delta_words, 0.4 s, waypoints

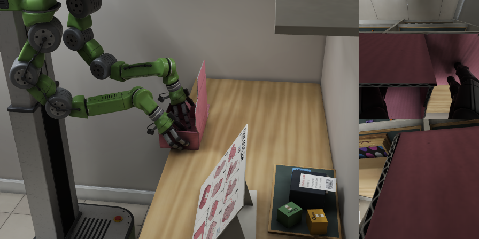R -8 1047 1713, 67 73 -17, 23 1 97, 7, tips 18 -18 145, 18 5 140, -18 5 143, -18 -17 145. L 8 1055 1932, 36 93 -5, 20 -2 98, 126, tips 18 80 144, 18 -91 138, -18 -72 147, -18 73 147. Base. Camera 1931, -1 48 88, 100 3 0

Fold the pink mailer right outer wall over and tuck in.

R left 1 down 22 tipaway 1 ccw 2 tipright 1 open 1t501504499i500503503m500499499r500510497 L right 2 down 10 away 1 tipnear 1 tipleft 1t500487506i500526512m500498499r500501500 B500500500
